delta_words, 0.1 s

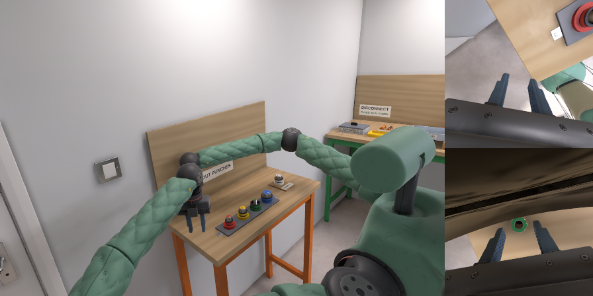R -197 616 1029, -9 99 11, 73 -1 68, 50. L -139 566 760, 0 100 0, 100 0 -1, 35. Base. Camera 673, -3 33 94, 100 9 0

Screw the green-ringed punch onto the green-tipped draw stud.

R left 1 down 5 away 1 L right 0 tipaway 0 B500500500
